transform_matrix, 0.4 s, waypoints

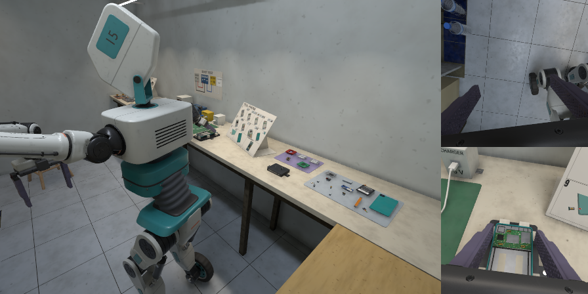R 276 -781 853, -23 -73 -65, -95 30 -1, 75. L 289 328 914, 0 0 -100, 0 -100 0, 128. Base. Camera -624 560 1446, 47 -78 -42, -85 -53 2
right matrix: -0.200 -0.953 -0.228 0.276 -0.614 0.304 -0.728 -0.781 0.763 -0.006 -0.646 0.853; gripper: 0.075
left matrix: 1.000 0.001 0.000 0.289 0.001 -1.000 0.000 0.328 0.000 0.000 -1.000 0.914; gripper: 0.128
base: 0.000 0.000 0.000

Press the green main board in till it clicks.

right matrix: -0.200 -0.953 -0.229 0.275 -0.614 0.304 -0.728 -0.783 0.763 -0.005 -0.646 0.852; gripper: 0.035
